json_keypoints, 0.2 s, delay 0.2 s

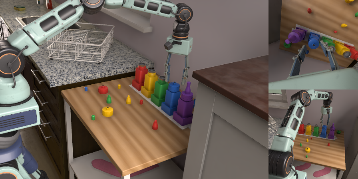R 675 -128 171, 2 -1 -100, -56 83 -1, 60. Base. Camera -85 -1015 700, 47 75 -46, 86 -51 5
{"arm": {"points": [673.5, -127.4, 290.7, 697.8, -160.9, 171.3, 653.2, -95.0, 170.2]}, "base": [0.0, 0.0, 0.000]}

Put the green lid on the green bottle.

{"arm": {"points": [678.1, -160.5, 352.7, 734.9, -172.6, 239.5, 654.5, -148.7, 228.3]}, "base": [-0.1, 0.0, 0.000]}
